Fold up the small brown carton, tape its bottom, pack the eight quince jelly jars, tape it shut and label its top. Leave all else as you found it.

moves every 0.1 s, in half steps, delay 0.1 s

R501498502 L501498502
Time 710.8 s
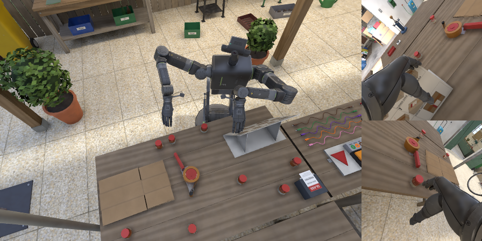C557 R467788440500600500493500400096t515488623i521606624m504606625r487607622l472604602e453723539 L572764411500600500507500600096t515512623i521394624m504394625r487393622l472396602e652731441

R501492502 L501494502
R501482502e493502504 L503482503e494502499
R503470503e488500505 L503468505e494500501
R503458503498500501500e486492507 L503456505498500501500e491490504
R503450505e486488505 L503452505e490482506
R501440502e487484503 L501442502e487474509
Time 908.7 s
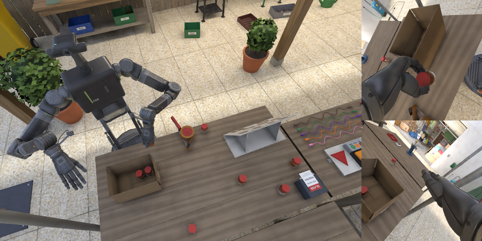C557 R360729323516597482563476426030t555604574i527645596m505653602r483640603l460624585e268727357 L433761383506597523525476594039t515482624i524428625m506427626r490457556l478459551e472737458

L449402424500498500500
L446410419
L438436409500498500500
L432464399
L427492394498498500500e433452413
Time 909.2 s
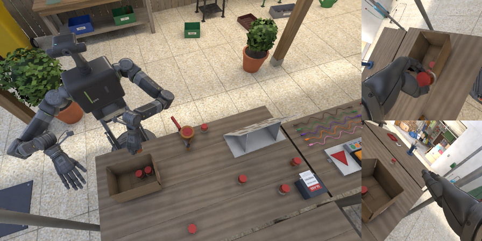C557 R359729323516597482563476426030t555604574i527645596m505653602r483642601l460624585e268727357 L419743361506597524523475594039t515482624i524428625m506427626r490457556l478459551e460725431

L430510392498498500500e432452426
L437538404498496500500
L445562421
L461586456
L477600484
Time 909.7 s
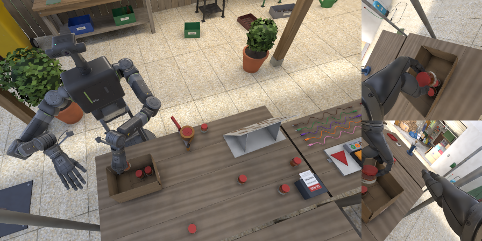C557 R359729323516597482563476426030t555604574i527645596m505653602r483642601l460624585e268727357 L404753339506597525522475594039t515482624i524429625m506427626r490457556l478459551e443721417

L489610503
L494608509
L496598507
L497588505
L497578505t500480495e491532510
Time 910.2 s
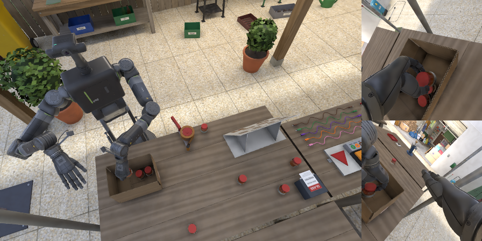C557 R360729323516597482563476426030t555604574i527645596m505653602r483642601l460624585e268727357 L402779340506597524522475594039t515482624i524429625m506427626r490457556l478459551e441735420

L499570504e492528508
L501566504e490526508
Rr500499500 L499564504e486528507
Rr500503496 L500552502
L501546502
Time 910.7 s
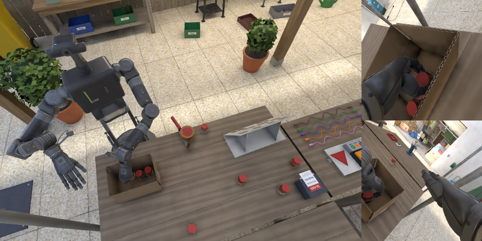C557 R359729323516597482563476426030t555604574i527645596m505653602r483640603l460624585e268727357 L401796340506597524522475594039t514481624i524428625m506427626r490457556l478459551e438742422

L501534502
L501524502
L500510502
hold
hold
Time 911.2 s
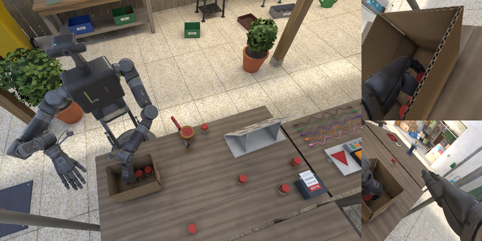C557 R359729323516597482563476426030t555604574i527645596m505653602r483642601l460624585e268727357 L401802340506597524522475594039t514481624i524429625m506427626r490457556l478459551e437744423

hold
Lt501490498i499505499m500506498
Lt500501500i500501500m500501500
Li500499500m500499500
Lt500501500i500498500m500498500
Lt500501500i500497500m500497500
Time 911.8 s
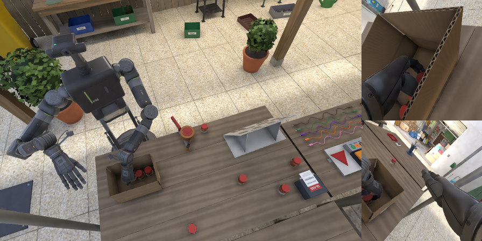C557 R359729323516597482563476426030t555604574i527645596m505653602r483642601l460624585e268727357 L401802340506597524522476595043t514484624i524427625m506425626r490457556l478459551e437744423

Lt500502500i500497500m500497500
Lt501506500i500493500m500493500r500502504l500500502
Lt501504500i500493500r500501503l500501503
Lt501502500m500497499r500502507l501502506
hold
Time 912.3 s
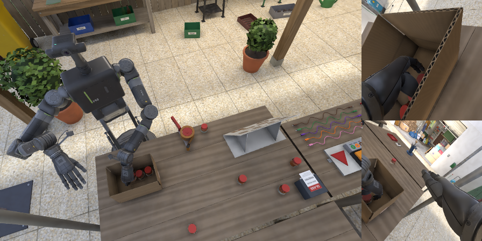C557 R359729323516597482563476426030t555604574i527645596m505653602r483642601l460624585e268727357 L401802340506597524522476595055t514489624i524419625m506418626r490459560l478460554e437744423

Lr500500504l500500503
Lr500500502l500500502
Lr500500502
hold
Rr500499500 Ll501500501
Rr499503496 L501494504t500501500i500499500m500499500r500500501
